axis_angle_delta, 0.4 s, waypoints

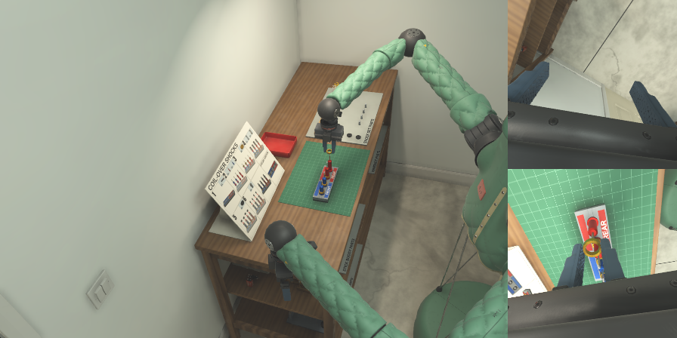R 628 -425 146, 0 0 -100, -95 33 0, 23. L 822 258 230, 0 0 -100, 0 100 0, 110. Base. Camera 755 1018 1395, 10 -73 -67, -99 -3 -12

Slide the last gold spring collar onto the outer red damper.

right position: -0.1 0.0 -4.6; rotation: 0.92 -0.35 0.16 0.2; gripper: 0.0
left position: 0.0 0.0 0.1; rotation: -0.56 -0.82 -0.10 0.1
base: 0.0 0.0 0.0
